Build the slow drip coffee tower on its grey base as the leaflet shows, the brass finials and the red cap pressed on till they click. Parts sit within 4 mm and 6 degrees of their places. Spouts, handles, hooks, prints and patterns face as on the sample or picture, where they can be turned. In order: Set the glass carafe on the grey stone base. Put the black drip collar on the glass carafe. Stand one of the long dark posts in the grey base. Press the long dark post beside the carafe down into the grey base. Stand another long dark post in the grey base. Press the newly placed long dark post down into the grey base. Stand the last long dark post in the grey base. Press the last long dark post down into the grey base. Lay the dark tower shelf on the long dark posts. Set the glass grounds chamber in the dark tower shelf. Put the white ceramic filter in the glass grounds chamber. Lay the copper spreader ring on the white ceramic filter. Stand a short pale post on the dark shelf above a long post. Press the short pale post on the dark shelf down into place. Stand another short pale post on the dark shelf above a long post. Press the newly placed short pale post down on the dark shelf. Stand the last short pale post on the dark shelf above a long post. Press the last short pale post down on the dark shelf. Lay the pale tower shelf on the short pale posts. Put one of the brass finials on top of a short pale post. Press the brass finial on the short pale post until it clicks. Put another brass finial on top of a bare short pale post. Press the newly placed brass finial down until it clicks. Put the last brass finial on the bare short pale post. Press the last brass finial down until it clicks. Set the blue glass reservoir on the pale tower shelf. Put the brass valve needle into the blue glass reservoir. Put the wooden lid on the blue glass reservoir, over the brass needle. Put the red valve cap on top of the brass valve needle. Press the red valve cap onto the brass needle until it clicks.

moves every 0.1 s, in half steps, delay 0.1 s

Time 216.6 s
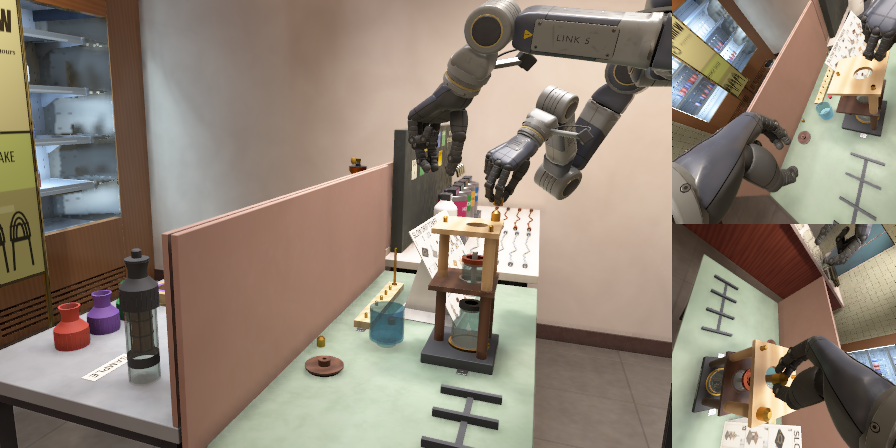C512 R585547539483595524419500441014t515533624i524562625m507562625r490543556l478542551e645541598 L544524470500600500549500413034t515478624i524429625m506428625r490460566l479461559e618484404

R406496532499512501500
R416498531500510503500m500496498
R434510524500508503500
R454522519500506500500
R477526511
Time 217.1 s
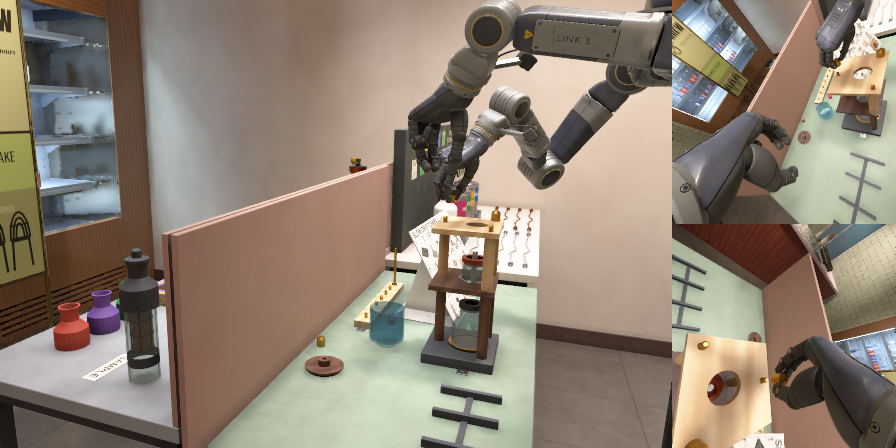C512 R564549546485596526414501448014t515533624i524562625m507562625r490543556l478542551e637536600 L544523470500600500549501413034t515478624i524429625m506428625r490460566l479461559e619484404

R493522504500502503500t499505499i500498499m500498499
R501512501r500500501l500499501
R504504502r500500502
R504500502t500505498
hold
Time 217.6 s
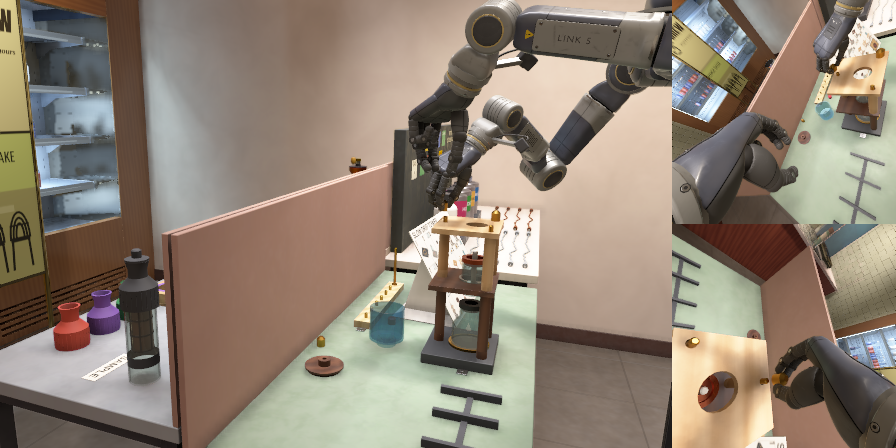C512 R563552546485595526414500449014t515533624i524562625m507563625r490543558l478541552e638537599 L545523470500600500549501413034t515478624i524429625m506428625r490460566l479461559e619484404

Rt501506498m499497499l501500501
Rt501508498i499496499m499496499l501500500
Rt501509498m500495499r500500499
Ri499495499r500500498l500501499
Rm500495498l500501499
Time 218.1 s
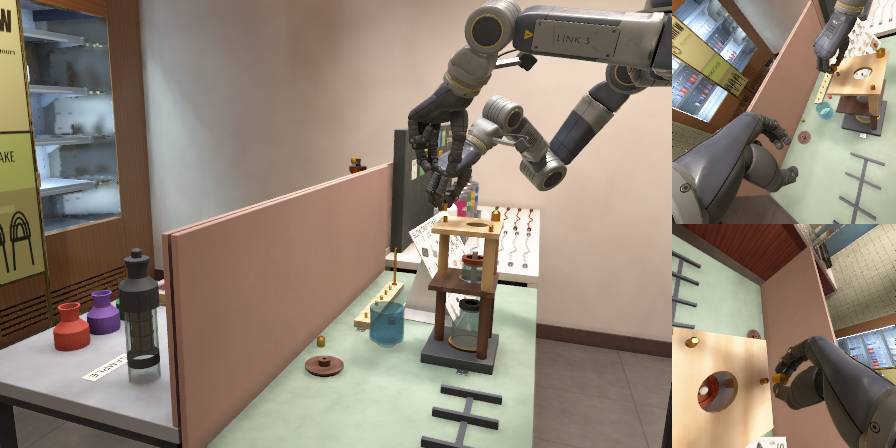C512 R563552546485595526414500449014t515534624i524562625m506562626r490543557l478541552e639537599 L544523470500600500549501413034t515478624i524429625m506428625r490460566l479461559e619484404

Rt500508498i499496499l500501499
Rt500506498i500497499m500496498
R506500500497500500500t500505499m500497499
R508502500493500498500i500498499m500498499r500500501l500499501
R510508502492500500500e515506507
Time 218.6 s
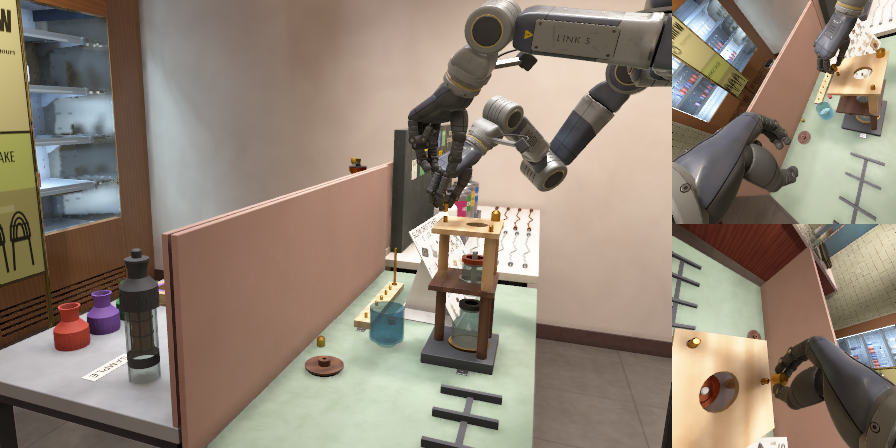C512 R564553546485596522414499449014t515533625i524562625m506562625r490543557l478541552e640538599 L544523470500600500549501413034t515478624i524429625m506428625r490460566l479461559e619484404

R510512502492500500500l501499502
R508512500494500500500r500499501
R506510500
R503510503
R503512503
